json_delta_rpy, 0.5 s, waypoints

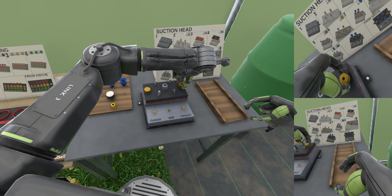R 445 -351 104, -4 72 -70, 100 8 2, 37, tips 15 21 124, 23 73 125, 7 73 125, -10 40 66, -21 39 59. L 558 -78 109, 0 1 -100, -94 -34 0, 21, tips 15 -29 124, 24 -64 125, 6 -65 126, -10 -43 56, -22 -42 50. Base. Head 10 49. Camera 99 11 507, 65 12 -75, 18 -98 0

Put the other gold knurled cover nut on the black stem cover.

{"right": {"grip": 0.39, "thumb": {"thumb_x": 0.1, "thumb_y": 0.1, "thumb_z": 0.0}, "middle": {"middle_x": 0.0, "middle_y": -0.1, "middle_z": 0.0}, "ring": {"ring_x": -0.1, "ring_y": -0.1, "ring_z": 0.0}, "little": {"little_x": -0.5, "little_y": 0.1, "little_z": -0.5}}, "left": {"position": {"x": 0.0, "y": -0.1, "z": -3.0}, "rotation": {"roll": -0.1, "pitch": 0.0, "yaw": 0.0}, "grip": 0.27, "thumb": {"thumb_x": -0.2, "thumb_y": 3.6, "thumb_z": 0.2}, "index": {"index_x": 0.1, "index_y": -3.1, "index_z": 0.2}, "middle": {"middle_x": 0.0, "middle_y": -3.3, "middle_z": 0.0}, "ring": {"ring_x": -0.1, "ring_y": -0.2, "ring_z": -0.1}, "little": {"little_x": 0.7, "little_y": 0.8, "little_z": 0.7}}, "base": {"forward": 0.0, "left": -0.2, "turn_left": 0.0}}
